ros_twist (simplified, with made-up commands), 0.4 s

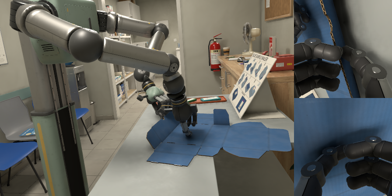R 596 -33 19, 11 34 -93, -1 94 34, 0, tips 0 0 145, 23 11 109, 0 11 108, -23 11 108. L 473 52 58, 54 -28 -80, -70 39 -60, 0, tips 0 5 147, 23 -11 108, 0 -11 108, -23 -11 108. Base. Camera 825 -963 393, -38 90 -22, 92 37 -10

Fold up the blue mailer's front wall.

right_twist: {linear: {x: 0.000, y: 0.000, z: 0.000}, angular: {x: 0.00, y: 0.00, z: 0.00}}
right_gripper: {position: 0.006}
right_thumb: {thumb_x: 0.000, thumb_y: 0.000, thumb_z: 0.000}
right_index: {index_x: 0.000, index_y: 0.000, index_z: 0.000}
right_middle: {middle_x: 0.000, middle_y: 0.000, middle_z: 0.000}
right_ring: {ring_x: 0.000, ring_y: 0.000, ring_z: 0.000}
left_twist: {linear: {x: 0.108, y: -0.004, z: 0.015}, angular: {x: 0.01, y: 0.03, z: 0.01}}
left_gripper: {position: 0.000}
left_thumb: {thumb_x: 0.000, thumb_y: -0.006, thumb_z: -0.005}
left_index: {index_x: 0.000, index_y: 0.000, index_z: 0.000}
left_middle: {middle_x: 0.000, middle_y: 0.000, middle_z: 0.000}
left_ring: {ring_x: 0.000, ring_y: 0.000, ring_z: 0.000}
cmd_vel: {linear: {x: 0.000, y: 0.000}, angular: {z: 0.000}}
